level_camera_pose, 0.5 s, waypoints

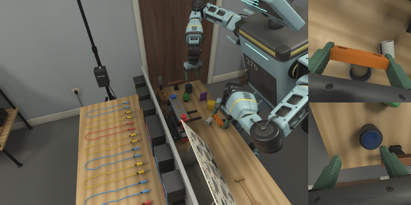R 187 815 1110, 0 100 0, -95 0 -31, 69. L 280 845 727, -25 96 -10, -36 0 93, 87. Base. Camera 937, -6 68 73, 100 9 0
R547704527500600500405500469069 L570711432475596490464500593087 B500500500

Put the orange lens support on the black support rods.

L553715453473596493474500597077
